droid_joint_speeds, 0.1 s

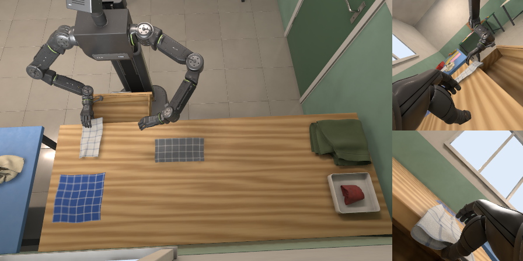R joints 16 57 -80 120 -62 -69 111, 403 -185 799, 68 3 -73, 73 3 68, 63, tips 12 0 104, 18 76 105, 3 75 105, -10 76 102, -23 77 91. L joints 75 61 -94 94 142 -50 -85, 478 178 915, 1 -34 -94, -3 94 -34, 43, tips 12 -11 105, 18 -67 106, 3 -67 105, -11 -68 103, -23 -69 92. Torso joints 724. Base. Camera 1063 432 2217, -38 2 -92, 5 100 0

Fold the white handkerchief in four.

[0.00, 0.03, 0.01, 0.09, 0.08, -0.01, -0.08, 0.30, 0.000, 0.017, -0.003, 0.000, 0.000, 0.000, 0.000, 0.000, 0.000, 0.000, 0.000, 0.000, 0.000, -0.010, 0.002, 0.00, 0.00, 0.00, 0.00, 0.00, 0.00, 0.00, 0.46, 0.000, 0.000, 0.000, 0.000, 0.000, 0.000, 0.000, 0.000, 0.000, 0.000, 0.000, 0.000, 0.000, 0.000, 0.000, 0.000, 0.000, 0.000, 0.00]
